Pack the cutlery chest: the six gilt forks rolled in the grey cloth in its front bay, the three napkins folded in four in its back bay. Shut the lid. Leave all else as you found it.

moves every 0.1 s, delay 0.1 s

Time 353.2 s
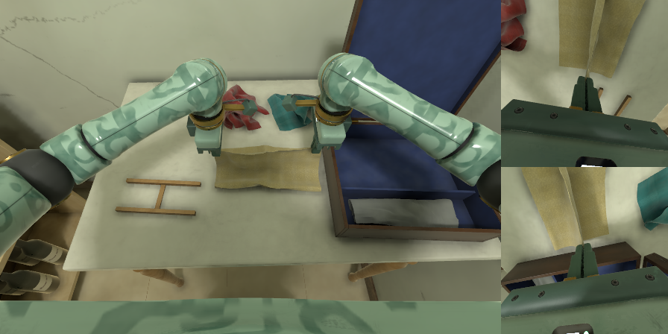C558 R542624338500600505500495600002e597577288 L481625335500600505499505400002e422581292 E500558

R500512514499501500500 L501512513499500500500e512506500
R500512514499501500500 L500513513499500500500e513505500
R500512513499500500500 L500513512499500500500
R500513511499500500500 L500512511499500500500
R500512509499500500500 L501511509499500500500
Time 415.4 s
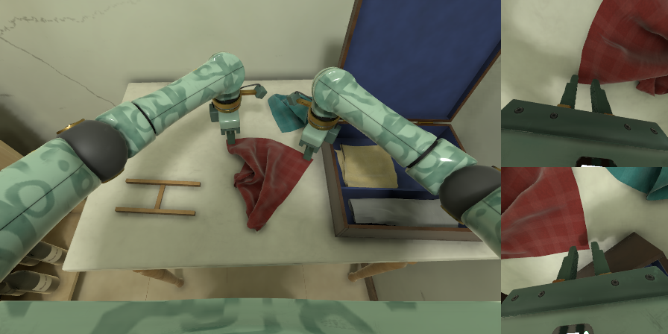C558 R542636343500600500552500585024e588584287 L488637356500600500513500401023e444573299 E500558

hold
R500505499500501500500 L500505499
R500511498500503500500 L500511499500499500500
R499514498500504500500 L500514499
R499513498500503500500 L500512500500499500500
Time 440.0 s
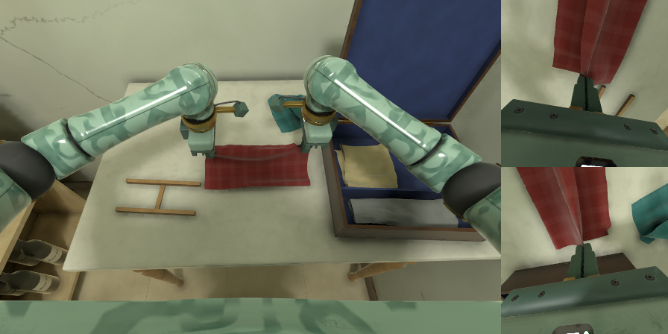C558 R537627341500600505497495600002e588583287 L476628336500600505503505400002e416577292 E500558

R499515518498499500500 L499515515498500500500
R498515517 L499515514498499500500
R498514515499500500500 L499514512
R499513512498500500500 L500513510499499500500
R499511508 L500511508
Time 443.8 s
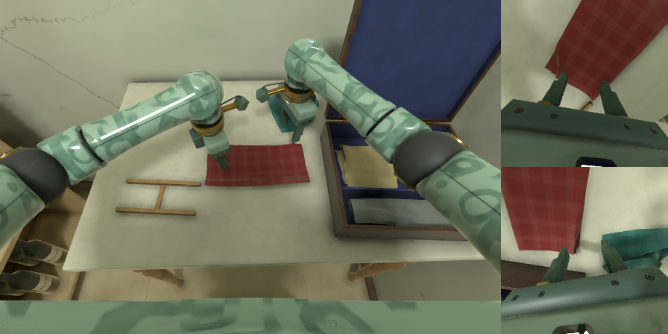C558 R529630358500600500459500591056e568577297 L482631335506600505541502409056e420580292 E500558

R491497502500486500500 L510497488500487497500
R490498501501486500500 L510498489501486497500
R490498501501486500500 L509498490501486497500
R490498501500486500500 L510498491501487497500
R490498501500486500500 L511499492501487498500
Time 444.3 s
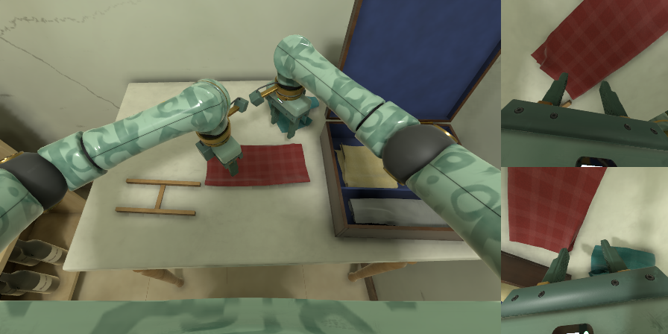C558 R524629360500600500437500577056e564575298 L487630330509599508563500423056e419581291 E500558

R490499499500486500500 L511500493501486498500
R489500497500486500500 L511500494502485498500e507507498
R488500496499485501500 L512500494502484499500
R488500496499485501500 L513500495502485499500
R488501495499485500500 L513500495502485499500
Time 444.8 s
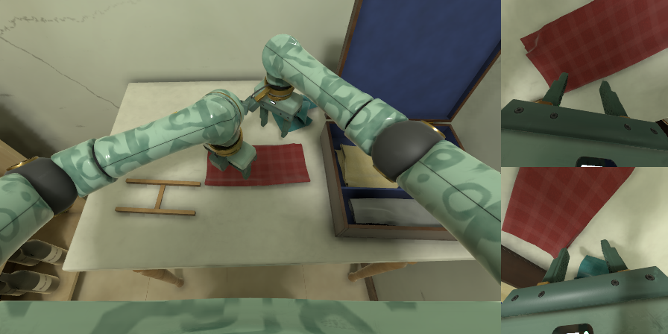C558 R518629359500600499418500557056e559573299 L494630326509599514582500443056e422584290 E500558

R487501493500485500500 L513501495502485499500
R487501492500484501500 L513502495502485499500
R488502492499484501500 L513502496502485499500
R489502493499485500500 L512502496502485499500
R490502493499485500500 L511502497502485499500
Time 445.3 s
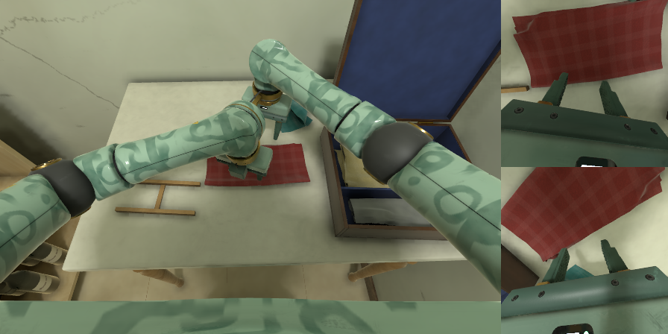C558 R511630355499600498405500531056e555574299 L501631324506598519595501469056e429585290 E500558

R491503493499485500500 L509502498502485499500
R492503494499486501500 L508503499502485499500
R493504496499488501500 L506505500501487499500
R495506497499490500500 L505506500500491500500
R496508497499492500500 L504507501500492500500
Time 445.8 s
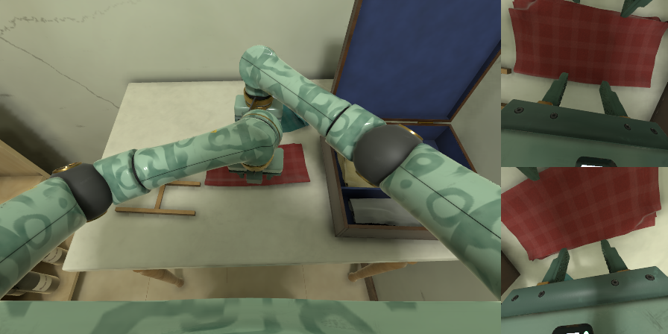C558 R506632352500600496400500506056e552574298 L505634324501597523600500495056e435587290 E500558

R497508497499493500500 L504508501500493500500
R499505498500496500500 L502505501500496500500
L500501500
hold
R500499500500500500500
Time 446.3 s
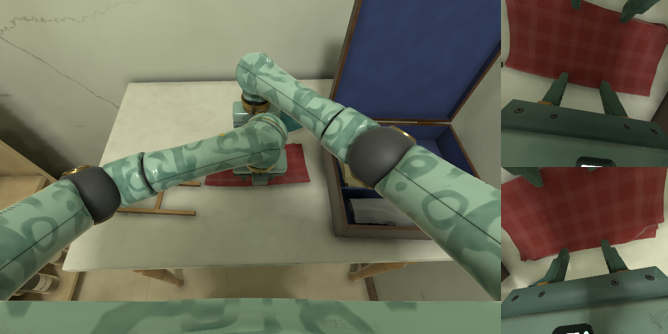C558 R505635352500600495400500497056e550575297 L506636324499597522600500503056e438588289 E500558

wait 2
R500504499 L500504499
R500509499 L500508499
R500511500 L501510499
R500510500 L501509499
R500509499 L501509499
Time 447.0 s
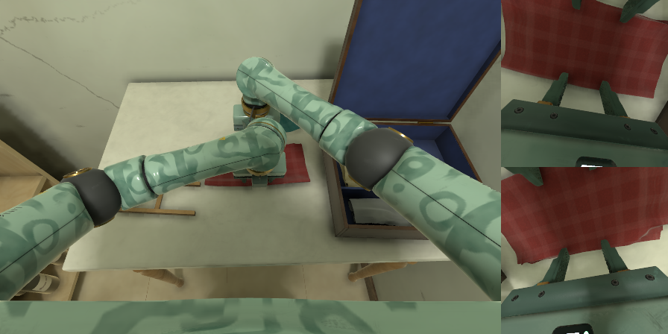C558 R506638352500600495400500497056e549575297 L506639324499597522600500503056e438589288 E500558

R500509499 L500509499
R500506500
L500502499
hold
hold
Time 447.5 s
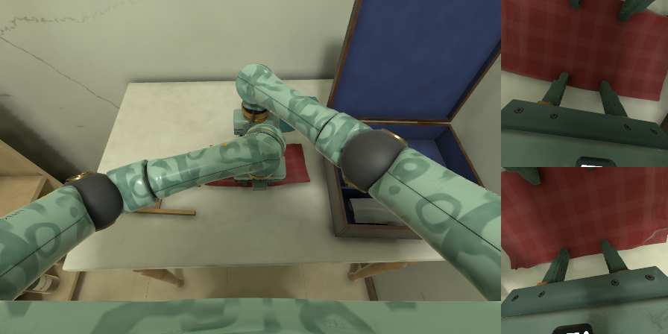C558 R505642352500600495400500497056e547575297 L506642324499597523600500503056e439590287 E500558

R500501500500500500496 L500502500500500500496
hold
R501501500500500500496 L499502500500500500496
R501501500
R501501500500500500496 L500502500500500500496
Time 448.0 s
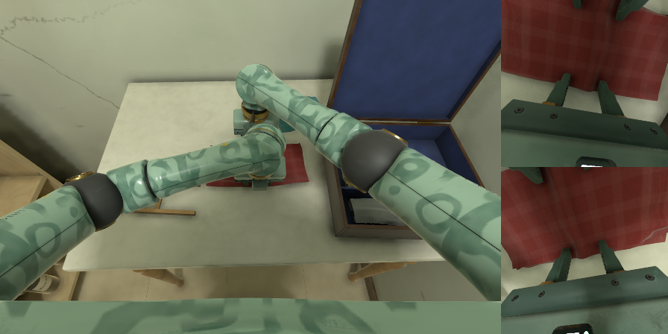C558 R505642352500600495400500497049e547575297 L506642324500597523600500503048e439590287 E500558

hold
hold
hold
R501501499499500500496 L499502500500500500496
L499502499
R500501499500500500496 L500502499500500500496
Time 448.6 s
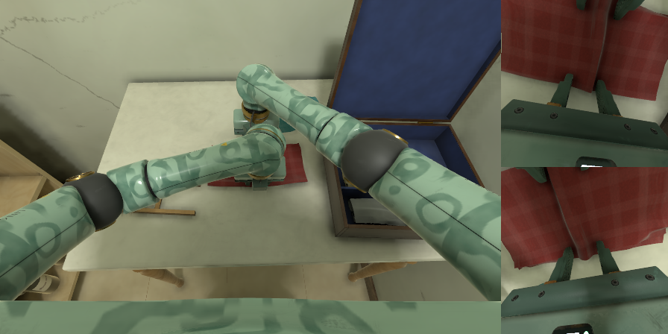C558 R505642352500600495400500497041e547575297 L506642324500597523600500503041e439590287 E500558

L500502500
R501501500500500500496 L500502500500500500496
R501501499 L500502499
R500501499500500500496 L499502499500500500496
R500501500 L499502500
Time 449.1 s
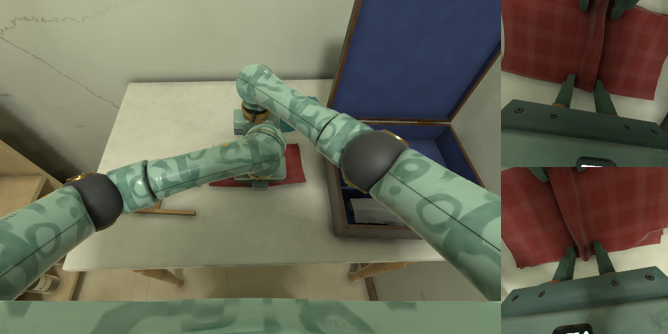C558 R505642352500600495400500497029e548576296 L506642324500597523600500503029e439590287 E500558

R500501500499500500496 L500502500500500500496
hold
R501501500500501500496 L500502500499500500496
hold
R501501499500500500496 L499502500500500500496
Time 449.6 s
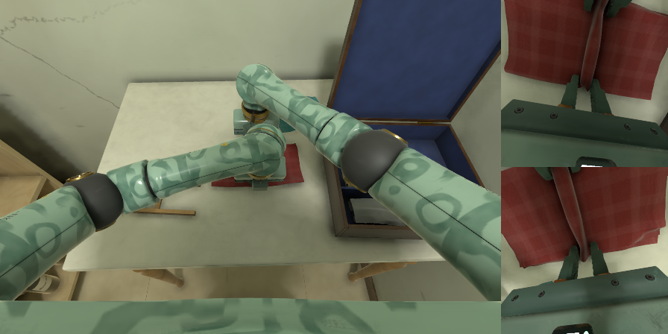C558 R505642352500600495400500497021e547575297 L506642324500597522600500503022e439590287 E500558

hold
R500501500500500500496 L499502500500500500496
hold
R501501499499500500496 L500502500500500500496
R501501499
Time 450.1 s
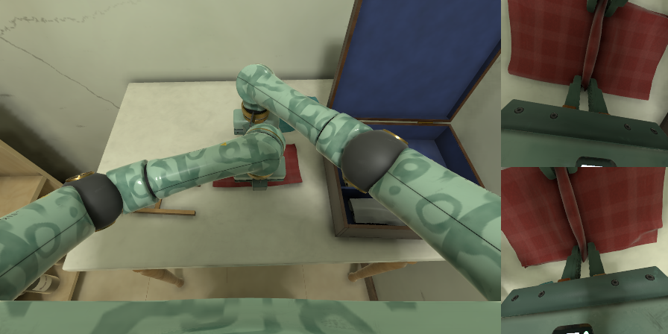C558 R505642352500600495400500497009e547575297 L506642324500597523600500503010e438590287 E500558

R500501500500500499497 L500502499500500500497
hold
R501501500500500500497 L499502500500500500497
hold
hold
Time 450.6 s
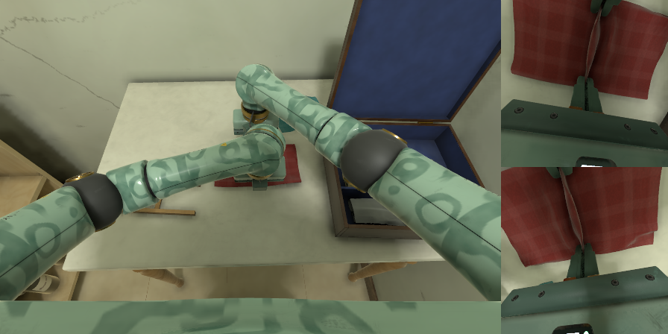C558 R505642352500600495400500497003e547575297 L506642324500597523600499503003e438590287 E500558

R501496499 L500497499
R501491499 L500492499
R500488499500500500505 L500488499500500500505
R500487499 L500487499
R500487499 L500487499
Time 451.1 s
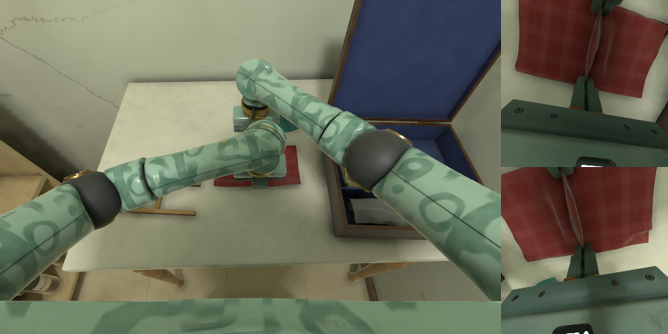C558 R505638351500600495400500497003e549575297 L506639323500597523600500503003e438590288 E500558

R500488499 L500488499
R501492499 L500492499
hold
hold
R499500500
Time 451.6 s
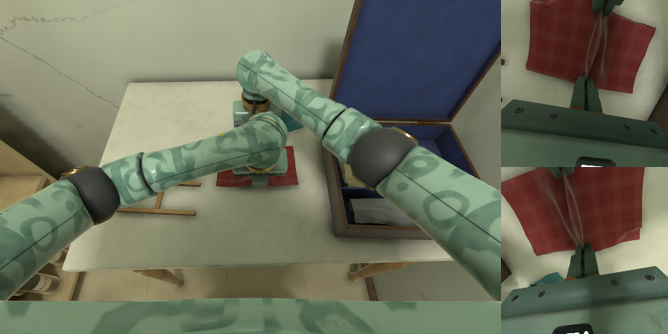C558 R506634351500600495400500497003e551575297 L506635323500597523600500503003e438588289 E500558

hold
hold
R500484499 L500485499
R500470499 L500470499
R500464499 L500465499
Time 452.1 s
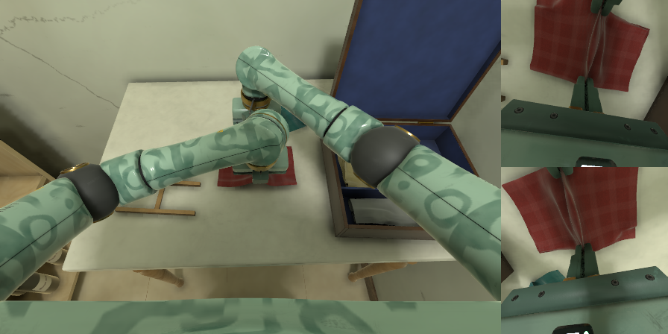C558 R505630351500600495400500497003e551575297 L506630323500597523600499503003e438587289 E500558

R500467499 L500467499
R501469500 L500469499
R501472499 L500472499
R500476499 L500477499
R500479500500501500500 L500479499500501501500
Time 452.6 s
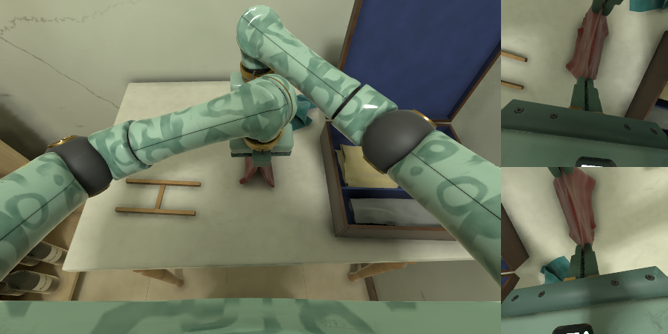C558 R506613351500600495400500497003e554570300 L506614323500597523600499503003e438579296 E500558

R501482500500506502500 L499482500500505503500
R503485500501511504500 L498485501501511505500e503489505
R507486501501514506500 L498487502501513506500e502492504
R509487501501514506500 L498487503501514506500
R511489501501514505500 L497488504501514506500
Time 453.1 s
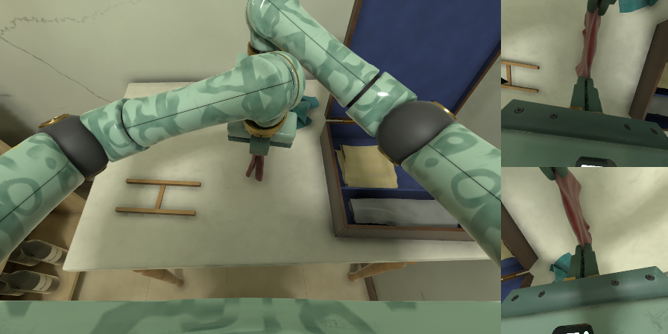C558 R508604351493600497401493514003e559567302 L506605324497597524599507487003e438572300 E500558

R511490501501514505500 L496489505501514505500e497487505
R513490501501514506500 L496490505501513505500e496485506
R513491501501514506500 L496491505502513506500
R513492501501514505500 L496492505502514506500
R512493501502513505500 L497492506501514506500e498492503
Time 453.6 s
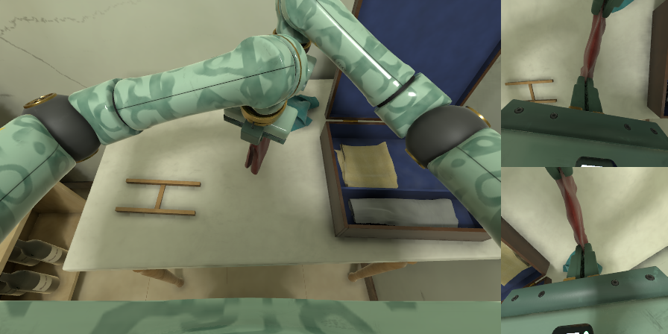C558 R514599352483598503409483538003e570568301 L504600326494596528591517462003e437565303 E500558

R509494501503513505500 L498493506502513505500e498489504
R509494501504513504500 L499494506504513504500e497493502
R509493501504513504500 L499494506505513504500e498500500
R509494500504513504500 L499494506505513504500
R509495499504513504500 L500494506505513504500
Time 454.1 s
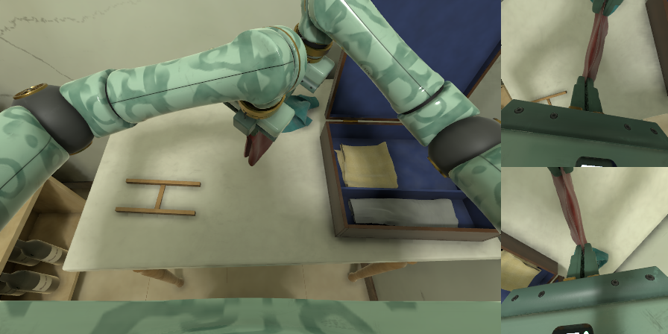C558 R519596353476596514423473558003e579571298 L503597330494593536577527442003e436562304 E500558

R509494499505513504500 L500494507504513505500
R508495498505513504500 L500495507504513505500
R508495498505513504500 L500495507505513504500
R508496498504513504500 L499495507505513504500
R508496497504513504500 L500496508505513504500e499511495
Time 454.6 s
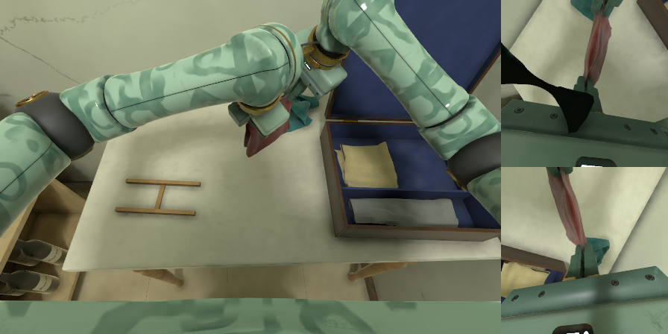C558 R524593352474592529442461572003e587574294 L503594334496589545558538428003e436564303 E500558

R508496497505513504500 L501496508505513504500e499512495
R508497497505513504500 L501496508505513504500
R507497496504513504500 L500497508505513504500
R507498496504512503500 L500498508504512504500
R504499498503508502500 L500499505503507503500
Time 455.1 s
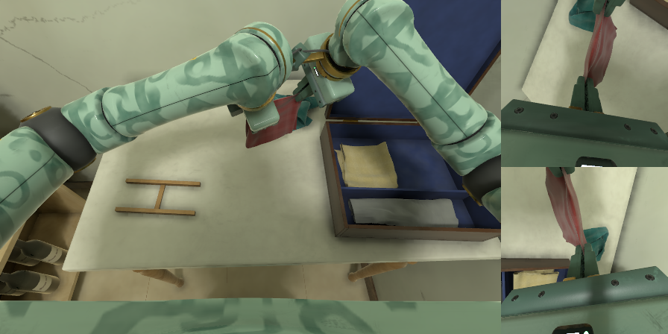C558 R528592350476587542464451580003e593577290 L503592339502585552536548420003e435569301 E500558

hold
hold
hold
R500499499
B500500496
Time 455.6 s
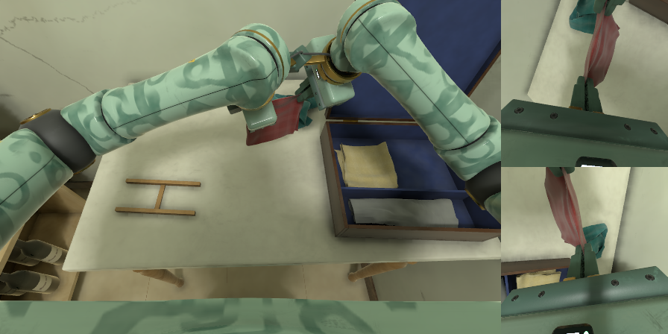C558 R529592350477586545468450580003e594578288 L503592340502584554532550420003e434570301 E500558

B500500484
B500500468
B500500453
B500500441
B500500434
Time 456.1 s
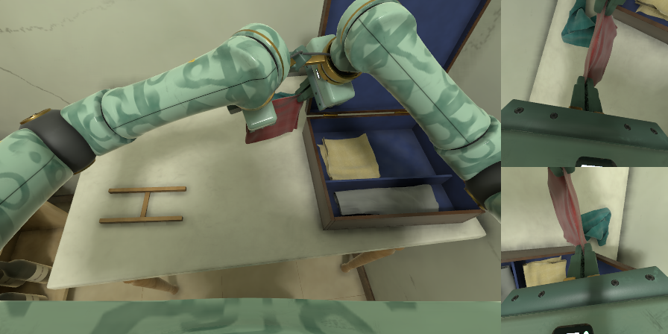C558 R529592350477586545468450580003e593578291 L503592340502584554532550420003e432570299 E500558

L500500499500501500500 B500500433
B500500434
B500500442
B500500453
B500500468
